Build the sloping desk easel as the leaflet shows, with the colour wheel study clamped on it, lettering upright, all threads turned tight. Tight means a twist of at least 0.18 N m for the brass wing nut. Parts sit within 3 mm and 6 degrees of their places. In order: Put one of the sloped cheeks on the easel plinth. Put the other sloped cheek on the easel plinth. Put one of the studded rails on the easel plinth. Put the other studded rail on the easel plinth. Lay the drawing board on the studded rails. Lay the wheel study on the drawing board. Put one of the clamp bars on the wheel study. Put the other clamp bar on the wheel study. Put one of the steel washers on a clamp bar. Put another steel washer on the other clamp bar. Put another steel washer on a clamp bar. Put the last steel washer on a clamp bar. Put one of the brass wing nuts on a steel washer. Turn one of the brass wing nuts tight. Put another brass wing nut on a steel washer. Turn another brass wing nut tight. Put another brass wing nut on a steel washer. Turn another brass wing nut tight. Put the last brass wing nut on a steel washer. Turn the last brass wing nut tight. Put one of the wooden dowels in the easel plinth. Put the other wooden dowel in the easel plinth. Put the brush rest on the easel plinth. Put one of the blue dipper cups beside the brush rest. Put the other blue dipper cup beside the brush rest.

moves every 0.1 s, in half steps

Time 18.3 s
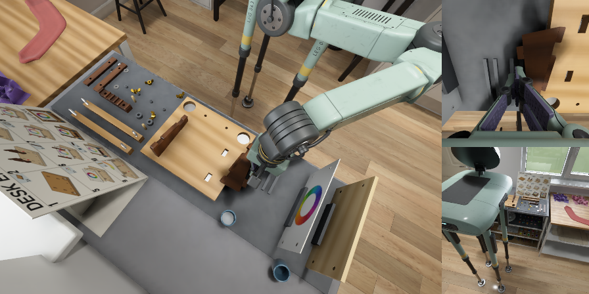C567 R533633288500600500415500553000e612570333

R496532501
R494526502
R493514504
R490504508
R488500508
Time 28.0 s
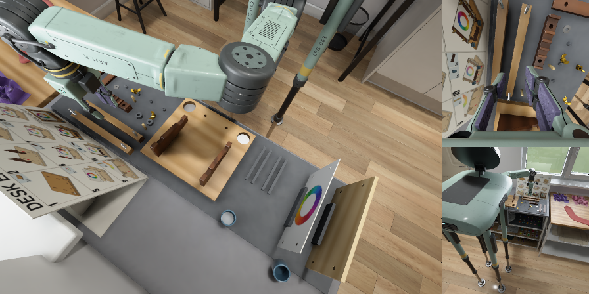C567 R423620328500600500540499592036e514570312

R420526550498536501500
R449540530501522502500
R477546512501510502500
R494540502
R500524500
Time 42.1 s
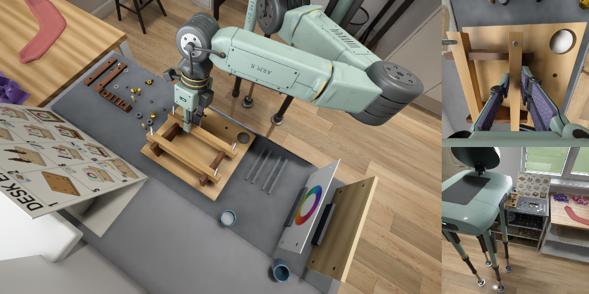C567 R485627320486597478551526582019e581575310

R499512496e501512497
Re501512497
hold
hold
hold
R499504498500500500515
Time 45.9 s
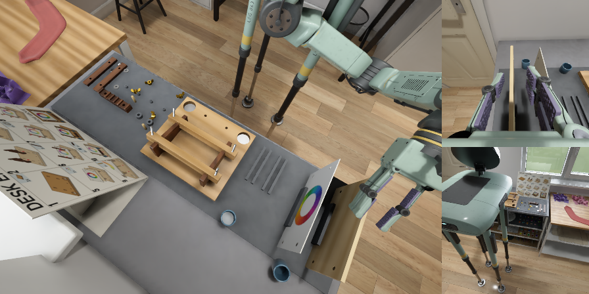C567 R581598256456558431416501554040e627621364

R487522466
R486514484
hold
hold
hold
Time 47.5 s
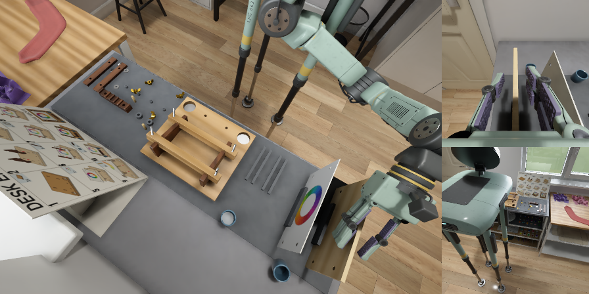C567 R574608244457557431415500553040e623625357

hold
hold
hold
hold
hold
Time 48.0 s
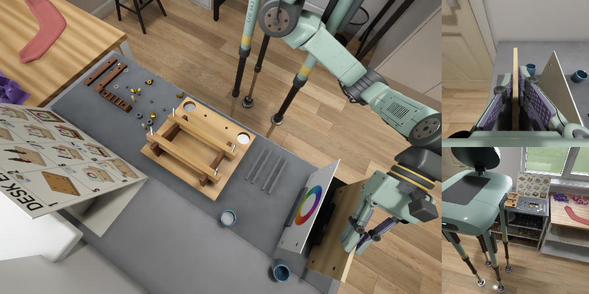C567 R574608244457557431415500553008e623625357

hold
hold
hold
hold
R500486500
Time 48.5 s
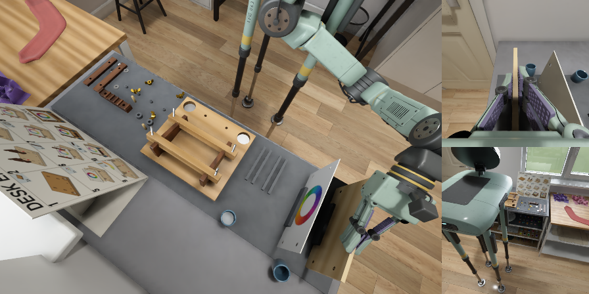C567 R574608244457557431415500553007e623625357

R500462500
R500438500
R500422500
R500414500
R500414500
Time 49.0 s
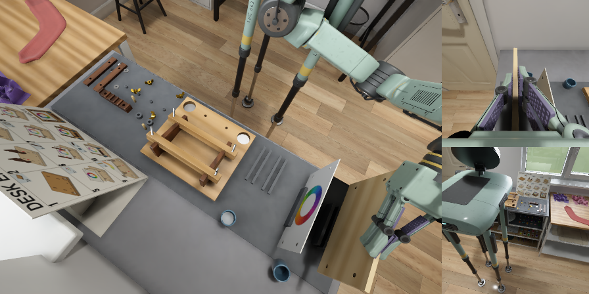C567 R574590244456558431415500553007e625614352

R499414503502500506500
R497412503509500514500
R493420504518500528500
R489432506527500544500
R487450506532500553500
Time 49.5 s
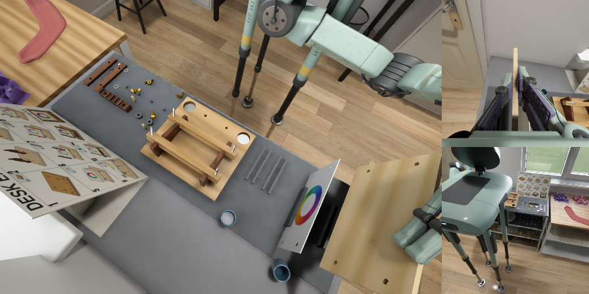C567 R573570245442555440419471551007e624600345

R487460506535500556500
R482468510535500556500
R475472515537504555500
R461476523535512549500
R442482534534524539500
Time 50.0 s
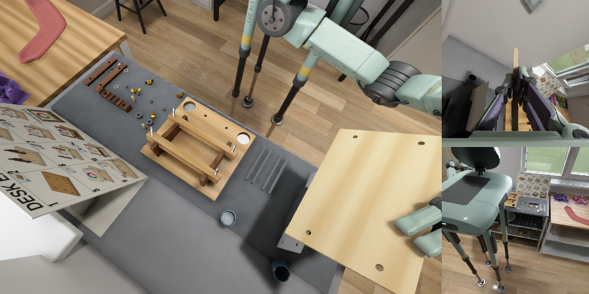C567 R565562249417538460447423537007e619601339

R425488542525532525500
R416496547519536513500
R411502549512540504500
R410504551511542503500e458504457
R411504551511542503500
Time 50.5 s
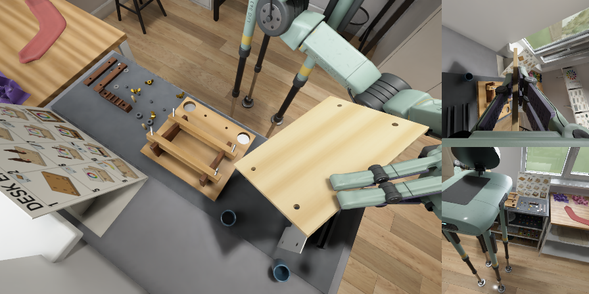C567 R543562262406533496468414539007e611603330

R411504551511542503500
R413502550509542501500
R411502551509542501500
R411504551511542503500
R415506549511540503500
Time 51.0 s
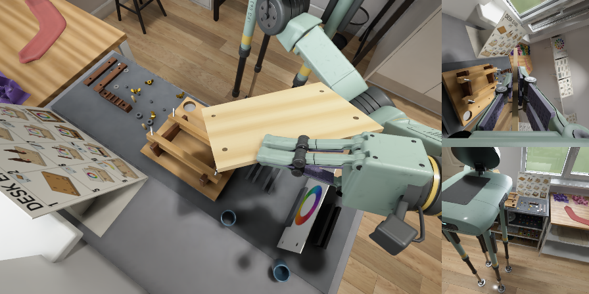C567 R520563275411530534485410540007e598604319

R415512549511540503500
R415518547511540503500
R418528546511540503500
R422536545509538501500
R424546544509536501500
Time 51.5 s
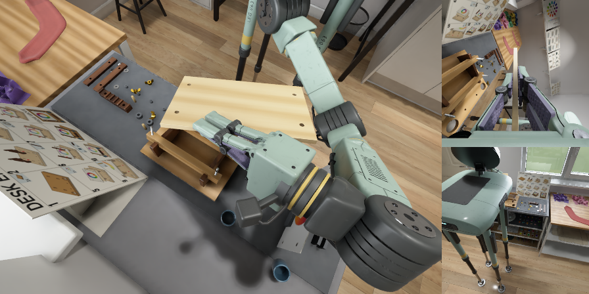C567 R499570287428524565500406535007e581607311

R427552541509532501500
R434558537509530501500
R436564536509530501500
R438568535508530499500
R440566535508528499500
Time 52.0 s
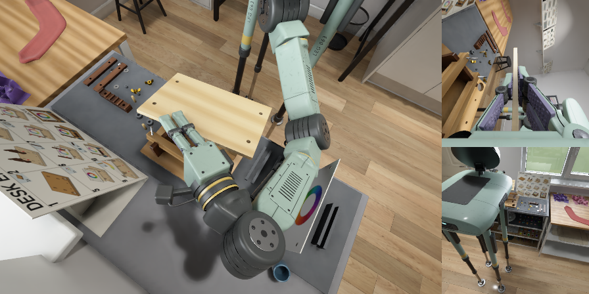C567 R481586297449518584510404526007e564616308

R449558532506524500500
R461544523504520501500
R475528515502512499500e476502497
R489510506502504499500e495496497
Re504496499
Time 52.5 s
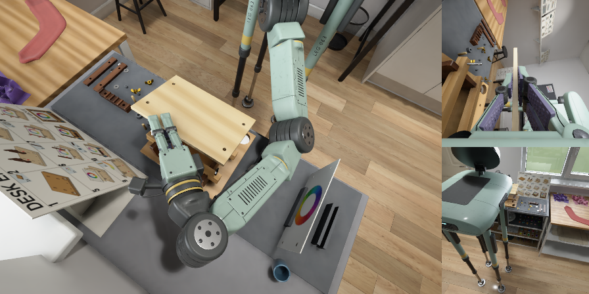C567 R474594301460515591514403522007e555619308

hold
hold
Re511486496
Re527464491
Re536444488
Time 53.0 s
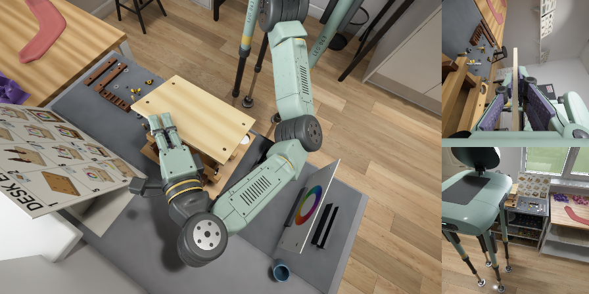C567 R474594301460514591514403522007e557616307

Re536436488
Re535430491
R500500500499500498500e527428493
Re519422494
Re513420496
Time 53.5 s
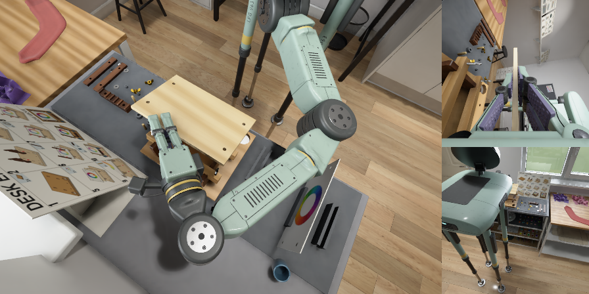C567 R474594301460515591514403522007e565598305

hold
hold
Re497408503
Re492376507
Re482392510
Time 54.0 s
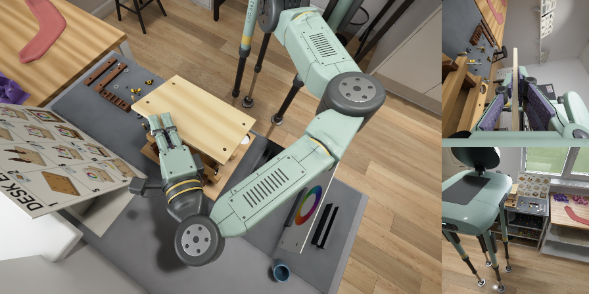C567 R474594301460515590514403522007e566578305

Re478428509
Re483456506
hold
hold
hold
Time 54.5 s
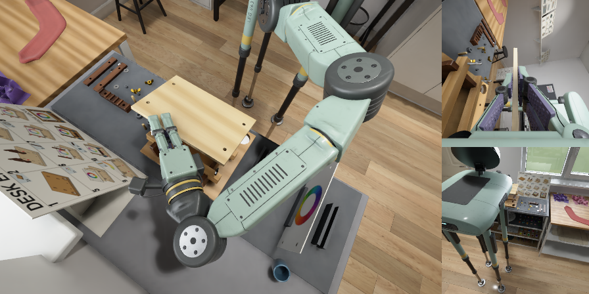C567 R474594301460515590514403522007e563568307

R498520494
R495542491500500500500
R491560486e482534491
R491564486e478534491
R492556488500500500500e479530492
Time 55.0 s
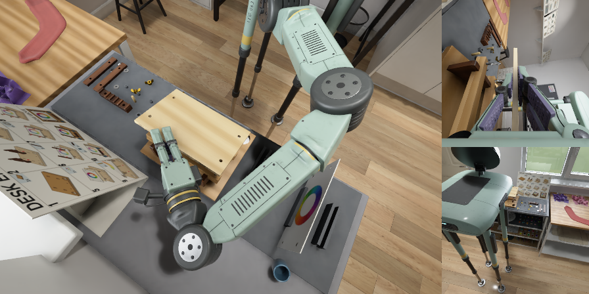C567 R472607298460515591514404522007e559575305

R493546492
R496532493
R496526495
R498520494
R498520494
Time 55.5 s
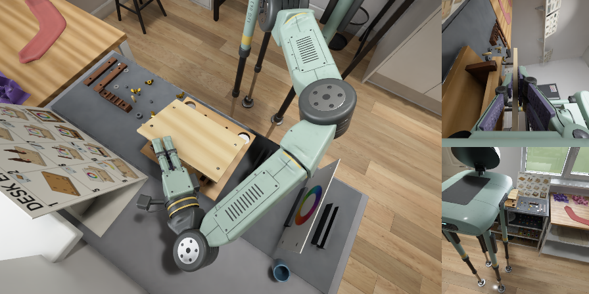C567 R471615296460515590515404522007e556581304

R496520495
R496520495
R497520497
R497520497
R499516496
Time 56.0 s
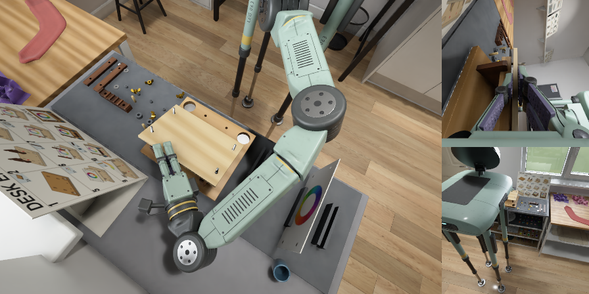C567 R470620295460515590515404523007e554585303

R499512496
R499508498
hold
hold
R500504500497500503516
hold
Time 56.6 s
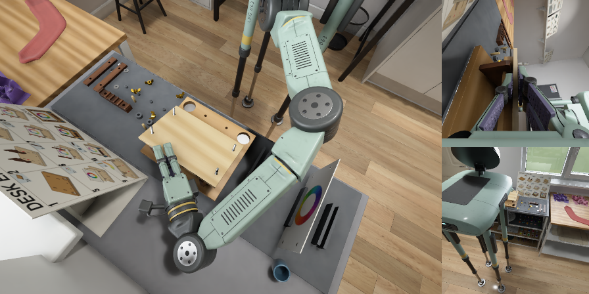C567 R470621295460515591514404522008e553586303

R500504500498500501500
hold
hold
hold
R490496495501494502500
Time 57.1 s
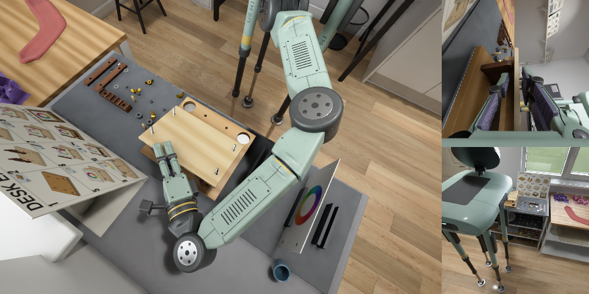C567 R470621295460515590514404523023e553586303

R475492487501486504500
R468484485503482503500
R471474489503484503500e507486502
R482464496501488504500
R495462504
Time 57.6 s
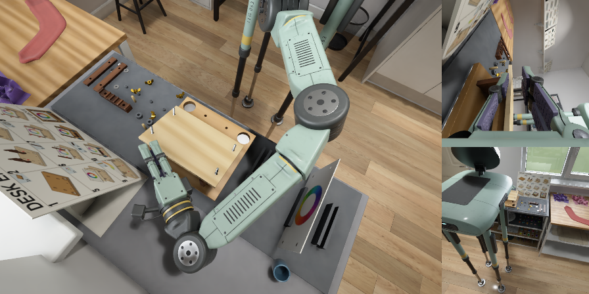C567 R464615292448512585515404523023e555584303

R502470506
hold
hold
hold
R500500500e501512497
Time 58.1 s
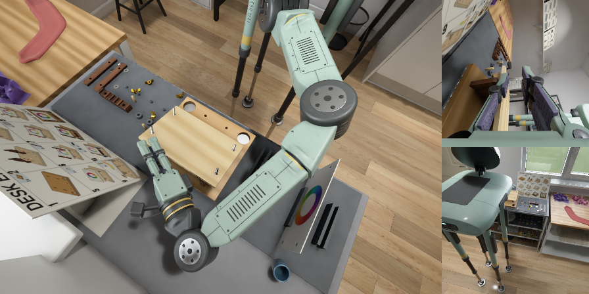C567 R464612293448512585515404523023e557582304

Re512536498
Re516552499
Re513560500
Re509562501
Re510578505
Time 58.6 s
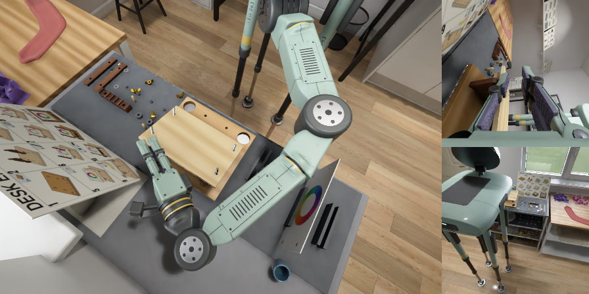C567 R464612293448512585515404523024e560592304

Re502580506
Re496564508
Re492560509
Re487560511
Re478562511
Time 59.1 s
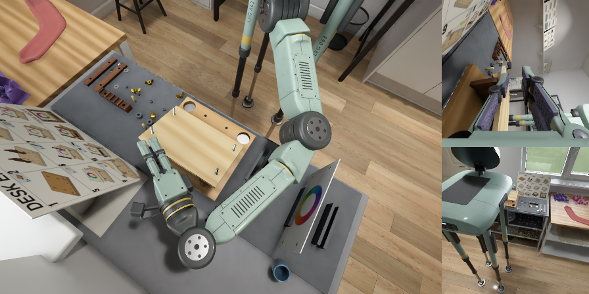C567 R464612293448512585515404523024e559610306

Re475558513
R500500500500500500506e473554513
R500486500e478534509
R500468500
R508454499492498494500
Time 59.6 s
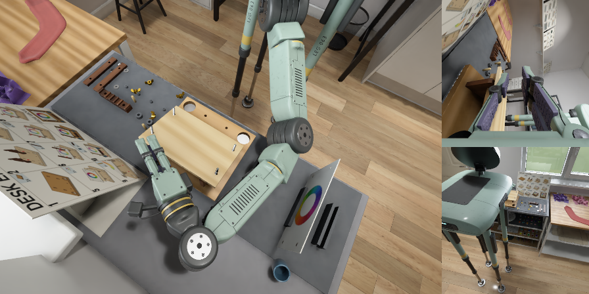C567 R464608293448513585514404524024e554620308

R520452496481492487500
R549466488460480475500
R578484480440468465500
R595496475430456462500
R595500475428452467500
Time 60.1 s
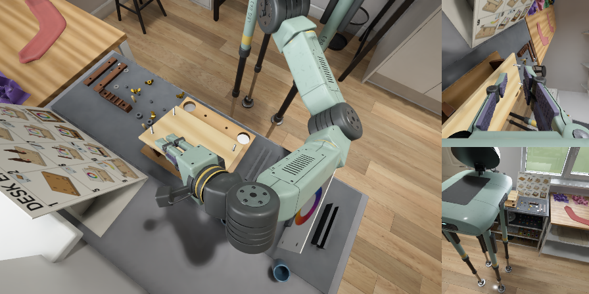C567 R481603289439561551478426563029e576606309

R590500474430450473500
R583498477439452480500
R583498477443454487500
R585496476442456492500
R587494477446460497500
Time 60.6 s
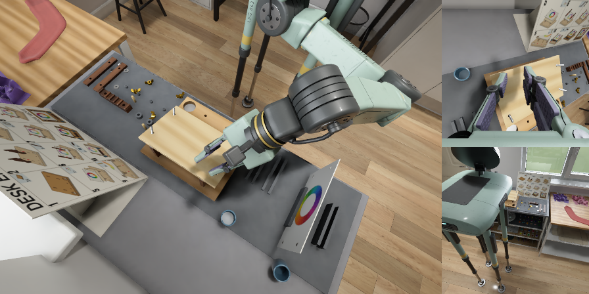C567 R503602283442580484440471574029e608596326

R592494478449462500500
R596494477455466504500
R596494477460470505500
R592494478468476504500
R580496482476482504500
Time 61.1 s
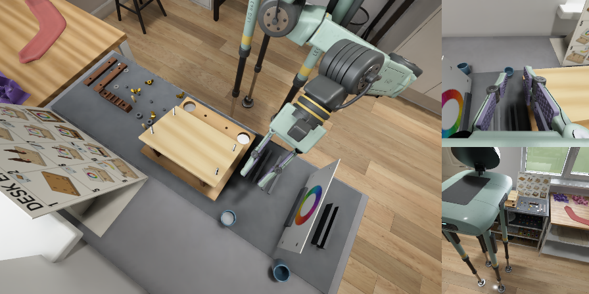C567 R528600277450564442421494561029e626604350

R577496483480486504500
R575496484485490505500
R577496483487492504500
R580496482488492502500
R589496481492494501500
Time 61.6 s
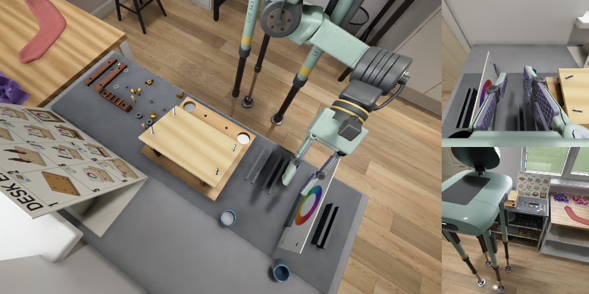C567 R548599273453554430416499555029e630616367

R598496478494496502500
R582504473496498501500
R553514463498498501500
R515520461
R493520466
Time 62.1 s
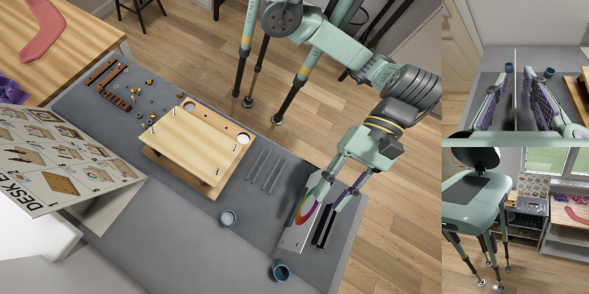C567 R562602264454552428416499554029e630621373

R487514479
hold
hold
hold
R494508489
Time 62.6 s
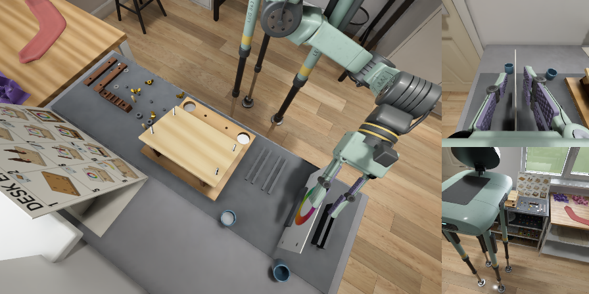C567 R561603262454552428415499553029e629621371

R487518481498500501500
R480522473
R482522472
R484518476
R487516481500498500500
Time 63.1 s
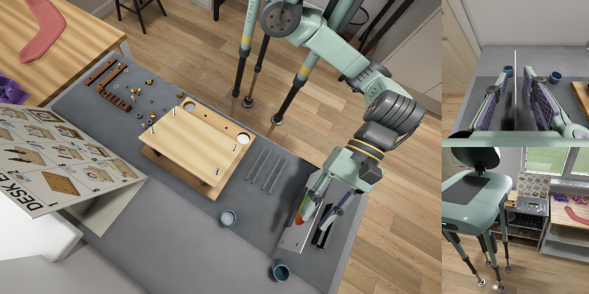C567 R557608256454551428416499553030e627623366

R492508488
hold
hold
hold
R500500500500500500470
hold
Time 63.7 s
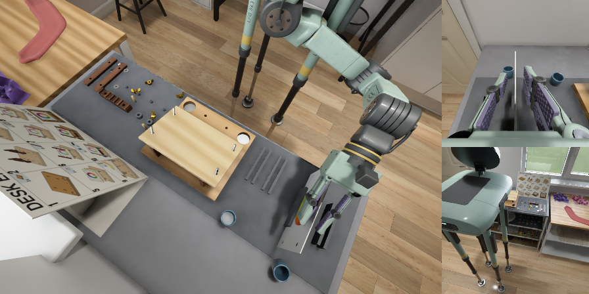C567 R556609255454551427415499553028e627624365

hold
hold
hold
hold
hold
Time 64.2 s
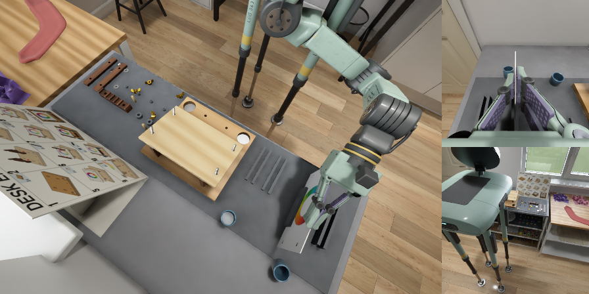C567 R556609255454551427415499553001e626624365

hold
hold
hold
R501486502
R501464502
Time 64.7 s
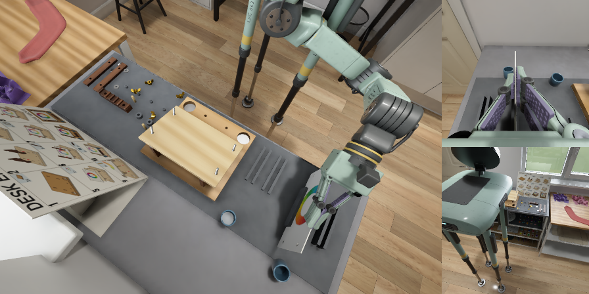C567 R556607255454551427415499553001e627623364

R500442500501500502500
R498426501503500503500
R494424502509500516500
R491426505522500535500
R488440508529500549500
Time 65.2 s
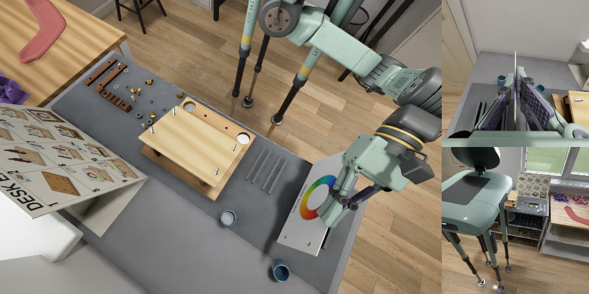C567 R555589256446551433417479552001e628613358

R486452509532500553500
R480460511535504554500
R473466515536508551500
R457472523534516546500
R437482533530528532500
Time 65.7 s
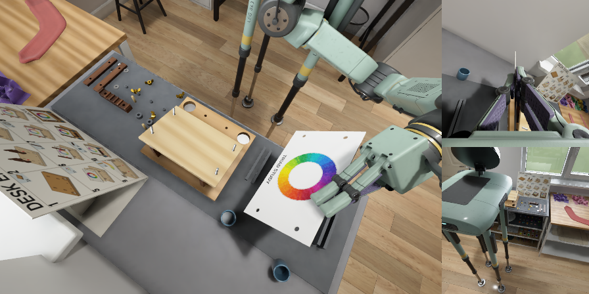C567 R547580260421539453441432543001e624615352

R421492541523540520500
R415500543518546509500
R413502544514548504500
R414504545511550503500
R416504545511550503500
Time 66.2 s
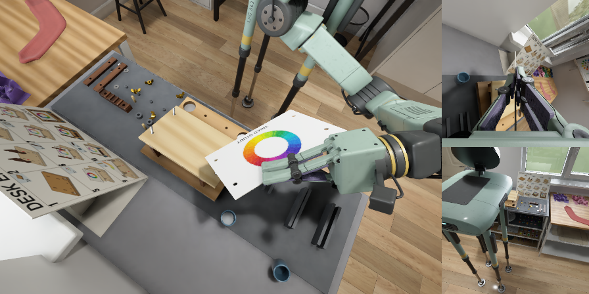C567 R525580272407537496466422552001e615614338

R414504545513550502500
R414506545513548502500
R416510547513548502500
R418516544512546504500
R420524544512546504500
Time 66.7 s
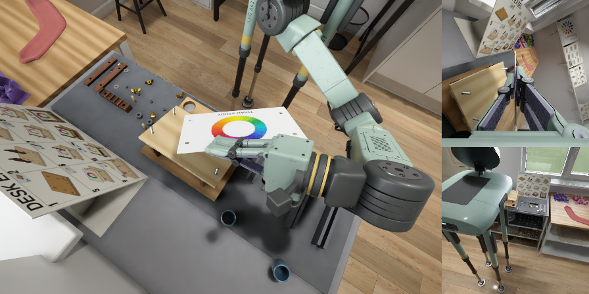C567 R503583284414533540492415552001e599613322

R423532540511544503500
R425540540511544503500
R427546539511542503500
R432552537511538501500
R436558536509536501500
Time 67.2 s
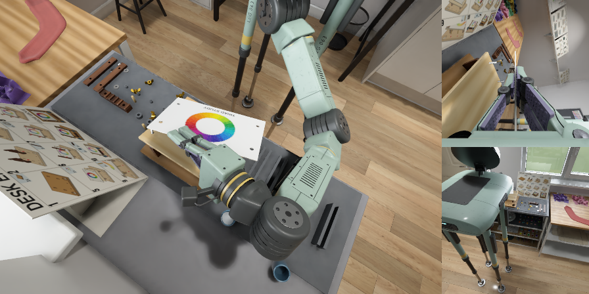C567 R484594294436526572512410542001e578617312

R439560533509536501500
R448552528507530502500
R459542522506524500500
R477526512504514499500
R489510506
